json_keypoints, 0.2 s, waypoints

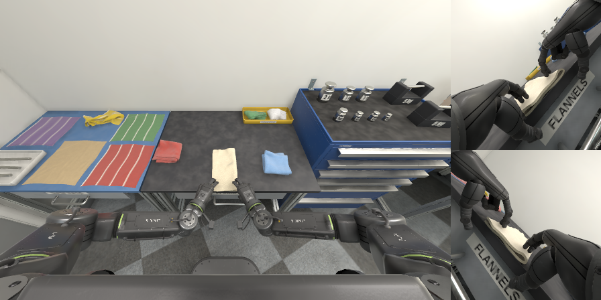R 429 -55 805, 54 22 -82, 76 30 58, 57, tips 13 4 105, 20 74 105, 5 74 105, -8 34 56, -17 33 50. L 429 54 804, 53 -21 -82, -76 30 -57, 57, tips 13 -4 104, 20 -74 106, 5 -74 105, -8 -34 55, -18 -33 50. Base. Head 0 50. Camera 130 0 1448, 64 0 -77, 0 -100 0
{"right": {"points": [365.0, -81.6, 903.3, 400.1, -67.0, 783.1, 458.5, -43.7, 827.8], "thumb": [12.8, 4.3, 105.0], "index": [19.7, 74.0, 105.5], "middle": [5.4, 74.1, 105.1], "ring": [-8.3, 33.7, 55.7], "little": [-17.5, 32.8, 50.1]}, "left": {"points": [364.6, 79.9, 902.5, 399.1, 66.0, 782.0, 458.0, 42.7, 826.4], "thumb": [12.5, -4.1, 104.4], "index": [19.9, -74.2, 105.5], "middle": [5.5, -73.9, 105.3], "ring": [-7.9, -33.7, 55.2], "little": [-17.9, -33.0, 49.7]}, "base": [0.0, 0.0, 0.000], "head": [-0.001, 0.874]}

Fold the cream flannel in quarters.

{"right": {"points": [362.6, -81.0, 894.1, 396.1, -67.2, 773.4, 455.2, -43.6, 817.2], "thumb": [12.9, 4.1, 104.9], "index": [19.6, 74.2, 105.5], "middle": [5.4, 73.7, 105.1], "ring": [-8.3, 33.1, 55.3], "little": [-18.1, 33.4, 49.9]}, "left": {"points": [361.7, 79.1, 893.2, 395.9, 65.6, 772.6, 455.2, 42.5, 816.9], "thumb": [12.6, -3.9, 104.4], "index": [19.9, -74.6, 105.5], "middle": [5.5, -74.1, 105.3], "ring": [-7.9, -33.8, 54.3], "little": [-17.5, -33.3, 49.3]}, "base": [0.0, 0.8, 0.000], "head": [0.001, 0.874]}
